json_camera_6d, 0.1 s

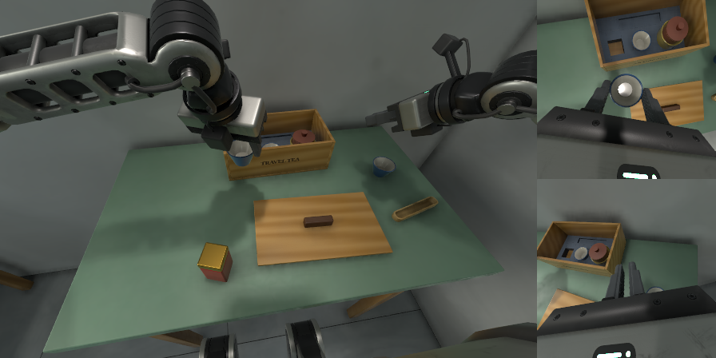R 227 -128 451, -39 -7 92, 86 -38 33, 10. L -52 -60 394, 11 30 95, 97 19 -17, 55. Base. Head -9 49. Camera 414, 0 -66 -75
{"right": {"position": [0.227, -0.128, 0.451], "rotation": [-0.327, -0.921, -0.211, 0.862, -0.382, 0.334], "gripper": 0.010}, "left": {"position": [-0.052, -0.060, 0.394], "rotation": [0.231, -0.934, 0.271, 0.967, 0.190, -0.169], "gripper": 0.055}, "base": [0.000, 0.000, 0.000], "head": [-0.149, 0.851]}

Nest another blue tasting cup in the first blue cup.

{"right": {"position": [0.227, -0.128, 0.451], "rotation": [-0.326, -0.922, -0.210, 0.861, -0.382, 0.335], "gripper": 0.010}, "left": {"position": [-0.029, -0.097, 0.428], "rotation": [0.178, -0.946, 0.269, 0.981, 0.147, -0.129], "gripper": 0.049}, "base": [0.000, 0.000, 0.000], "head": [-0.149, 0.851]}
